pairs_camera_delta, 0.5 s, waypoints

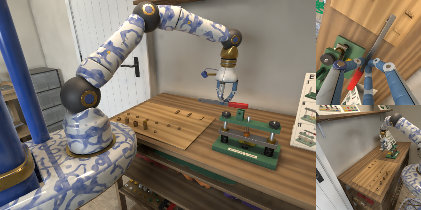R 283 -19 806, 3 91 41, 60 -34 72, 3, tips 0 -18 146, 6 2 146, -5 3 147. Base. Camera 464, -6 -92 -38

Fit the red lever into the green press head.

position x=+74 y=-4 z=-156 rotation rx=+1.3 ry=-0.6 rz=+1.3 grip=+13 thumb thumb_x=+0 thumb_y=+19 thumb_z=-10 index index_x=-24 index_y=-14 index_z=-20 middle middle_x=+26 middle_y=-15 middle_z=-21 | base forward=+0 left=+0 turn_left=+0.0
